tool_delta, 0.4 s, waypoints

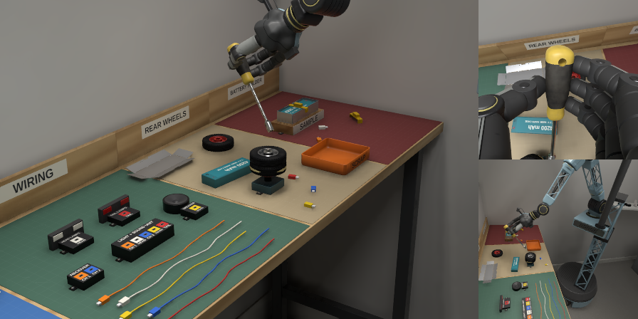R 3 456 1668, -62 63 47, 68 13 72, 26, tips 0 -26 175, 30 22 177, 0 23 178, -30 19 177. Base. Camera 712, -1 39 92, 100 2 0

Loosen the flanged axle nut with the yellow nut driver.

R463440406496550494485t500525489i500487496m500487495r500486495 B500500500
